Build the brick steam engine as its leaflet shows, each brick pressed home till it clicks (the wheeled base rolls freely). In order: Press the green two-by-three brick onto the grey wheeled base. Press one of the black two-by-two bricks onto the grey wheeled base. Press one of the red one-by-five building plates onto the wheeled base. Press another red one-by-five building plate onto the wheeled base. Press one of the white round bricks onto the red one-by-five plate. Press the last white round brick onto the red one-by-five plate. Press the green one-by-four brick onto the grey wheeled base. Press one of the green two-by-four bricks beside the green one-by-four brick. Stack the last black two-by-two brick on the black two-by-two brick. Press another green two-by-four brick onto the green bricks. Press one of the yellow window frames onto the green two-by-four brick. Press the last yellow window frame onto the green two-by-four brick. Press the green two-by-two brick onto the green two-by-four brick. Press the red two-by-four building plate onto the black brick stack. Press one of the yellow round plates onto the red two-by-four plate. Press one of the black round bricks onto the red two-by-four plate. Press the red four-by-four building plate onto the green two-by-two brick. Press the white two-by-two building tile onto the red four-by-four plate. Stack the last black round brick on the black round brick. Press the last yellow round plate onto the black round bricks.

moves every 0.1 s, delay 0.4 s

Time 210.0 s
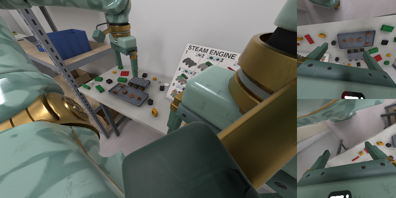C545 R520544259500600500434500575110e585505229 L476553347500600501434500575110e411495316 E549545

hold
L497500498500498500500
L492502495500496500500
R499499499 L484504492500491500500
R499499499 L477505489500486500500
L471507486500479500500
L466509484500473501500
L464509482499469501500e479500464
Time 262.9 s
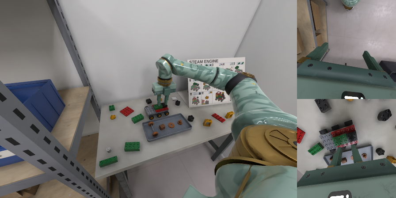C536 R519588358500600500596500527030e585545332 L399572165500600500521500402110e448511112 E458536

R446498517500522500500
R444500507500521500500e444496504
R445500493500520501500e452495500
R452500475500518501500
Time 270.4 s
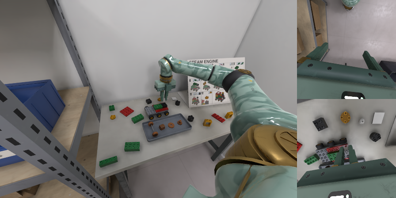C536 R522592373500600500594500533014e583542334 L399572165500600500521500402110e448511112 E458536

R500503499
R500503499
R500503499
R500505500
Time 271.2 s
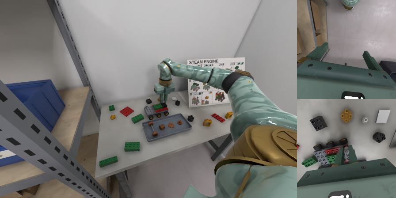C536 R522596373500600500594500533014e583544334 L399572165500600500521500402110e448511112 E458536

hold
hold
R501501500
R501500500500500500510
hold
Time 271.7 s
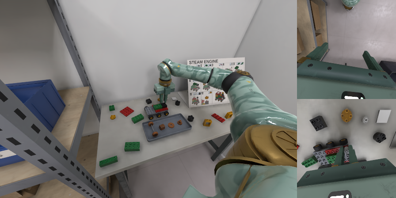C536 R522596373500600500594500533014e583544334 L399572165500600500521500402110e448511112 E458536

hold
hold
R500499500
R500496500
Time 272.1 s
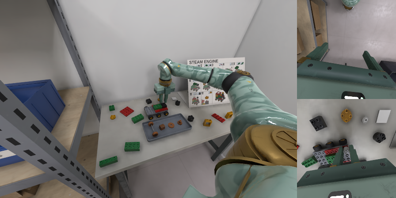C536 R522596372500600500594500533024e583544334 L399572165500600500521500402110e448511112 E458536

R500491501500501500500
R501483502500502500500
R504479505500505500506
R510487516500512500500
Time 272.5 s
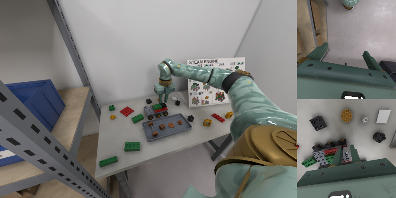C536 R522596372500600500594500533024e583544334 L399572165500600500521500402110e448511112 E458536

R516499528500519499500
R518508532500523499500
R518513530500524500500
R516516525501521500500
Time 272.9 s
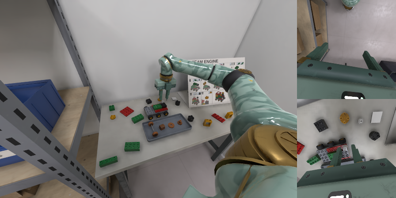C536 R523589374500600500596500528030e583542334 L399572165500600500521500402110e448511112 E458536

R511516519501516500500
R506514511501510500500
R503510505501505500500
R502505501
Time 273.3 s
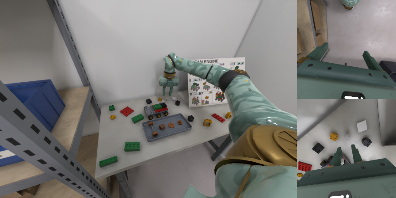C536 R531593387500600499600500494030e581543335 L399572165500600500521500402110e448511112 E458536

hold
hold
R500500500
hold
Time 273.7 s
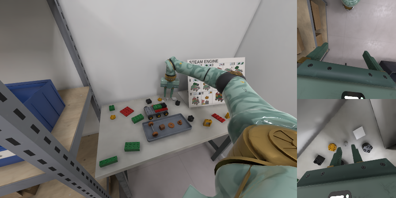C536 R533598392500600500598500482030e579545336 L399572165500600500521500402110e448511112 E458536

R500502500
R500504499
R499505499
R499505500
R499505500
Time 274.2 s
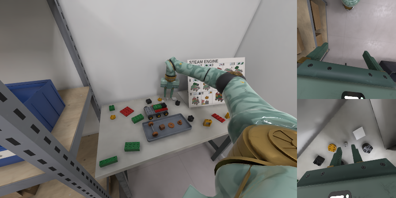C536 R533598392500600500598500482030e579545336 L399572165500600500521500402110e448511112 E458536

R500506500
R500506499
R500505499
R500504500
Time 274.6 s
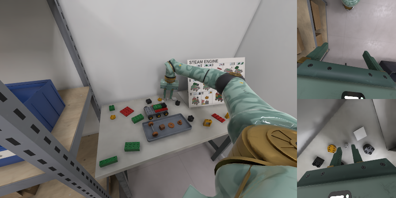C536 R533601392500600500598500482030e579546336 L399572165500600500521500402110e448511112 E458536

R500505500
R500505500
R500504500
hold
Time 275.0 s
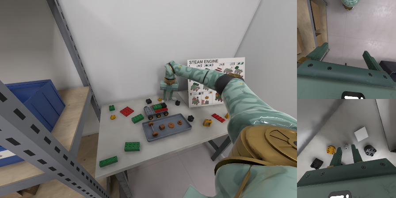C536 R533603392500600500598500482030e579547336 L399572165500600500521500402110e448511112 E458536

hold
R500499499500501500470
hold
R501500500500500500500
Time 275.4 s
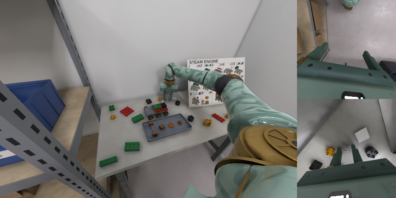C536 R532605392500600500598500482030e579548336 L399572165500600500521500402110e448511112 E458536

hold
hold
hold
R500495500
